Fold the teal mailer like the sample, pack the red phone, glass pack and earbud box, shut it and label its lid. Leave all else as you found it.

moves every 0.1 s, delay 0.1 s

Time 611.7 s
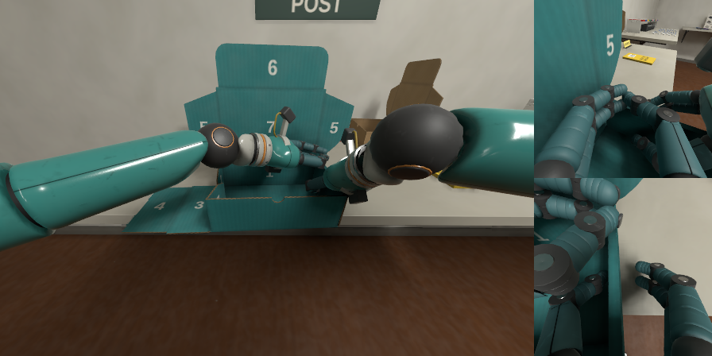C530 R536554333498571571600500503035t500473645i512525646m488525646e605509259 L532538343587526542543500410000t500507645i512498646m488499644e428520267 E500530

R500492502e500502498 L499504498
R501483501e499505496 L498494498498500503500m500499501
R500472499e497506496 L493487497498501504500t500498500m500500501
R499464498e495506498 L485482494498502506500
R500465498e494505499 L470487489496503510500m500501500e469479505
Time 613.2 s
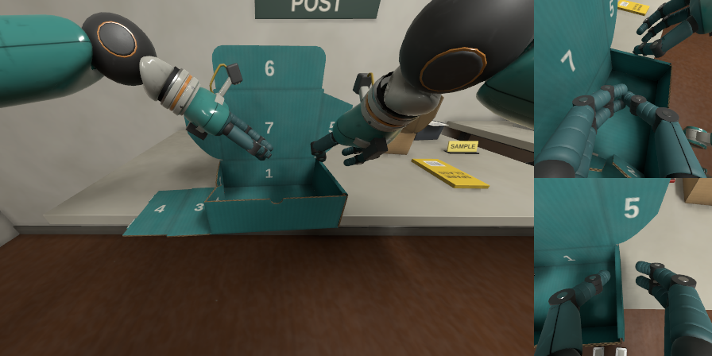C530 R536533332498571571600500503035t500473645i512525646m488526646e602511259 L500530330573564524532500405000t500507645i512498646m488498646e400499269 E500530

hold
R500503500 L500503500
R500503499
L500503500
hold
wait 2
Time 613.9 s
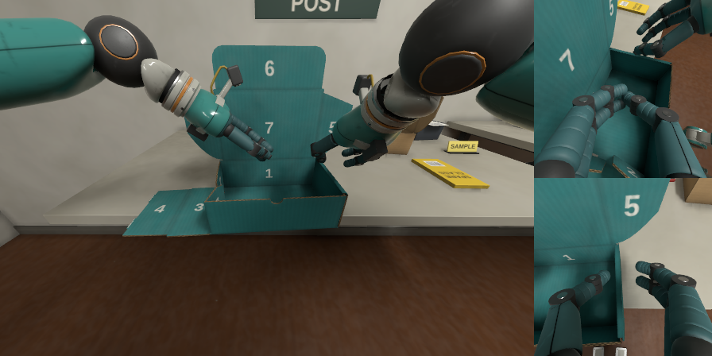C530 R536534332498571571600500503035t500473645i512525646m488526646e602511259 L500531330573564524532500405000t500507645i512498646m488498646e400500269 E500530

R498501500500494498500t500504500i500496500m500495500 L494501497499499500500t500502500i500498500m500498500
R496501500501486495500 L487501493498498499500t500514502i500484502m500484502
R495500501502476492500t500504500i500496500 L477501487497496499500t500528501i500469501m500475501
R493499501502469489500t500504500i500496500m500495500e522477499 L469501482496494499500t500528501i500466500m500472501
R492498501503466488500t500504500i500496500m500496500e521472501 L464501480495493498500t500521499m500475499
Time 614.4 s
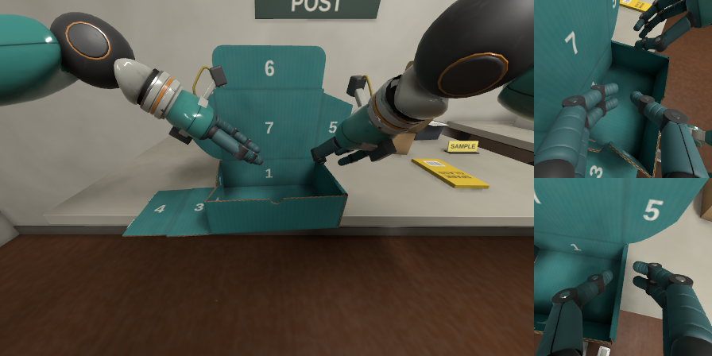C530 R534534332486570570595490529027t500477645i512521646m488521646e606508258 L492531326572564525536496407027t500524647i512479648m488482647e395500265 E500530

R491499501503465488500t500504500i500496500m500496500e517472502 L462502479494493497500t500511499
R491499502502465487500t500504500i500496500m500495500 L462503478493492497500
R491499502502465487500t500504500i500496500 L464505478492491497500
R491499502502465488500t500504500i500496500m500495500 L466509476490487496500
R492498502503465488500t500504500i500496500m500495500 L468513474488484494500e475489463
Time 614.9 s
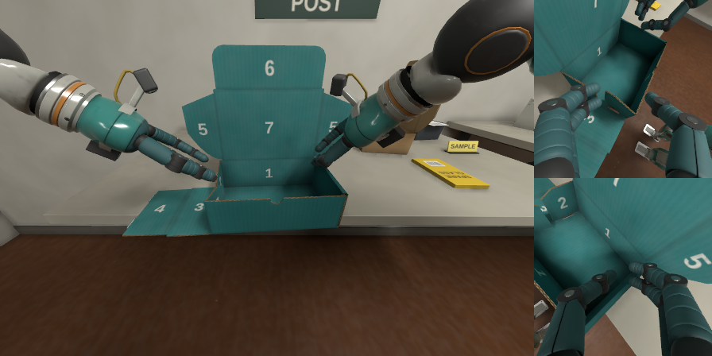C530 R528533333461574556553469579015t500483645i512516646m488515646e614493260 L472532315571564529550483415062t500540646i512461647m488462646e378497249 E500530

R491498502503465487500t500504500i500496500m500495500 L468516473486483493500
R490499502503465487500t500504500i500495500m500495500 L469517473485482493500
R490502501503465487500t500504500i500495500m500495500 L471520476486481491500
R491503501505465487500t500504500i500495500m500495500 L473522480487481488500
R491506501507465487500t500504500i500495500m500495500 L476526485488481485500
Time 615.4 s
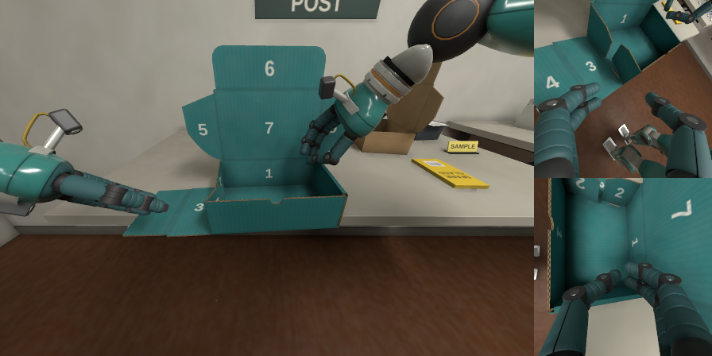C530 R523533333451582531487458590003t500489645i512510647m488508647e611482267 L455541301569562537570455444062t500540646i512461647m488461646e366491228 E500530

R491509500509466487500t500504500i500495500 L478528489489481482500
R491510500509466487500t500501500i500499500m500499500 L480529491489481480500
R491509500509466487500t500507497i500494497m500494497 L480529492489481480500
R491510500509466487500t500516492i500487494m500486494 L480530492490481481500
R492510500509467487500t500524485i500481490m500480489e480495512 L481531493491482481500
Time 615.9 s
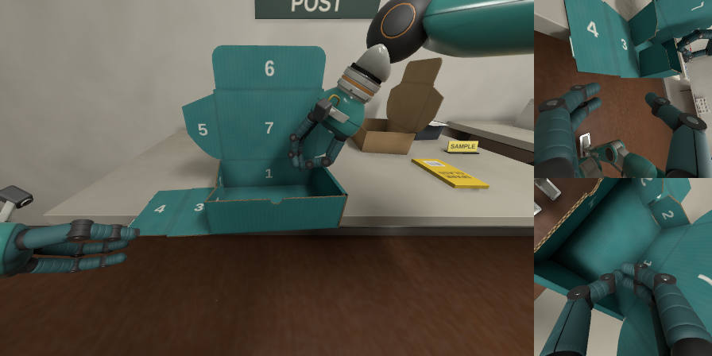C530 R518538333458590514428457554000t500494644i512504646m488503646e601481274 L443556296572547550562423483062t500540646i512461647m488461646e365500209 E500530

R491509500510467488500t500518489i500486493m500485492e480493512 L484533498493485483500
R491511500509467488500t500511494i500492496m500491495 L488535504495488484500
R493518500508472489500t500504498i500497499m500497498 L493536510499491486500
R495525500506479492500t500497501i500503501m500502501 L496536512501494488500
R497527499503488495500 L499529511502497492500
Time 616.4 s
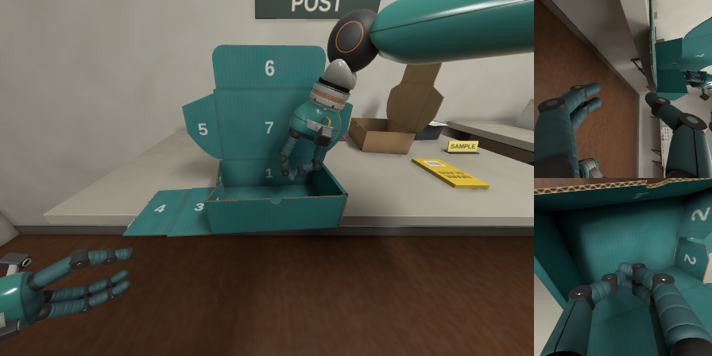C530 R515545333472595509404472498000t500496644i512502645m488502645e590480280 L436574298571530564537407503062t500540646i512461647m488461646e382524193 E500530

R499523500 L500518508501498495500
R500513500 L500509504
hold
L500500499500500500500
R500501500
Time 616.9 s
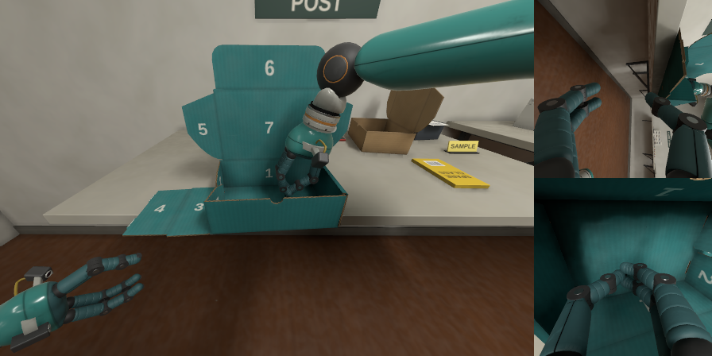C530 R514553333474596509404474492000t500494644i512504646m488503646e587484281 L436581301571525566531405502062t500540646i512461647m488461646e392533196 E500530

R500501500i500499500
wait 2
R500499500
R500498500m500499500 L499499500
Rt500501500
hold
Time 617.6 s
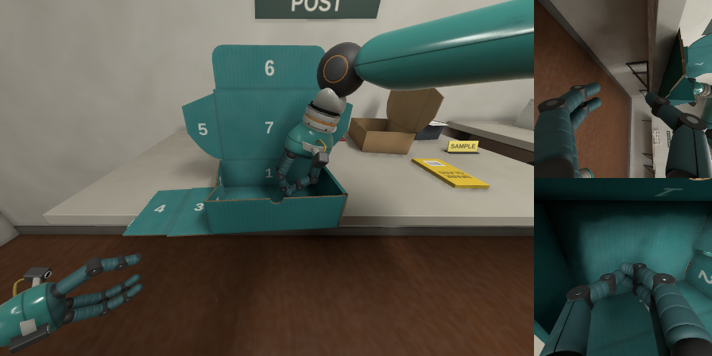C530 R514553333474596509404474492000t500494644i512503646m488503646e587484281 L436581300571525566531405502062t500540646i512461647m488461646e391533196 E500530

hold
R500505501 L500499505
R500509501 L499499511
R500513502500499500500 L498499518
R500514503t500501500m500499499 L497498522
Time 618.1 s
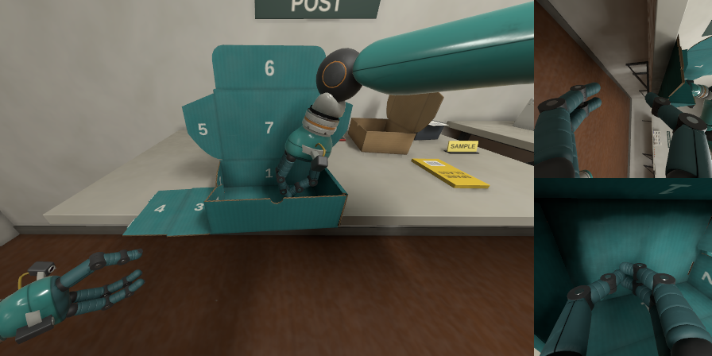C530 R514555333474596508404474492000t500495644i512503646m488503646e586485281 L435580304571525566531405502062t500540646i512461647m488461646e391533198 E500530

R499514502 L498498519
R500511501 L498499514
R500512500t500509496i500492497m500491496 L499500507
Rt500518489i500484492m500483491
R500511500t500523485i500480489m500479488
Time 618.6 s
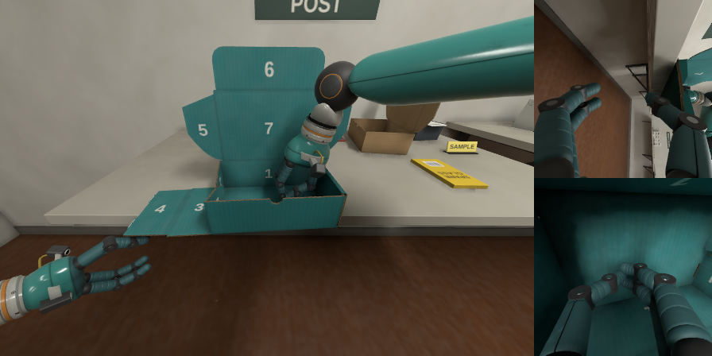C530 R514558334473596509404474491000t500497643i512503645m488502646e585487281 L435580311571524566531405502062t500540646i512461647m488461646e392534206 E500530

Ri500481491
Rt500520487i500483492 L500499502
hold
L500496502
L500489501
L498480501499501504500
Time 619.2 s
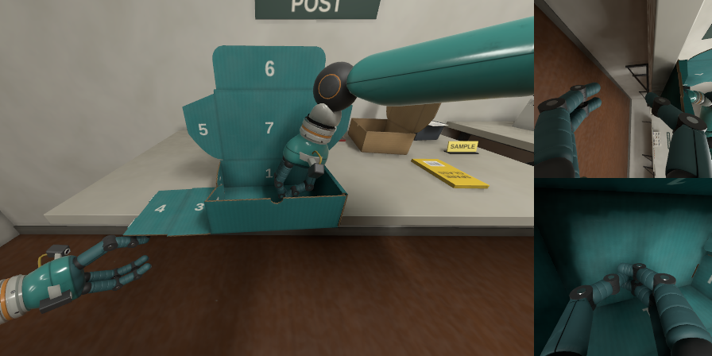C530 R513558334473596508404473491000t500500642i512501643m488500645e584487281 L434579311571525566531405502062t500540646i512461647m488461646e392534206 E500530

L497471502498503511500
L497465504496506517500
Rt500515491i500487495m500486492 L497461505494508521500e445428531
Rt500509495i500492498m500491496 L500461505493508523500
Rt500503498i500497500m500496498 L504462505492507522500
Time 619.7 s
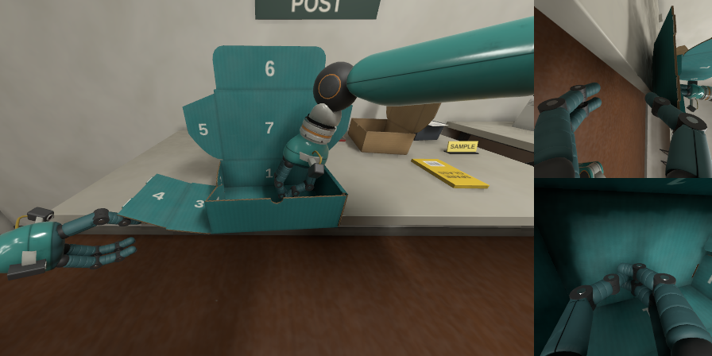C530 R513558334473596508404473491000t500499642i512501643m488500645e584487281 L433564312568544558552415504062t500540646i512461647m488461646e372512212 E500530

L506463509493506518500
Rt500514491i500488495m500487492 L509468512494504511500
Rt500520487i500483492m500481489 L516472515496503503500
L521476518499501495500
Rt500520488 L525480520500500491500
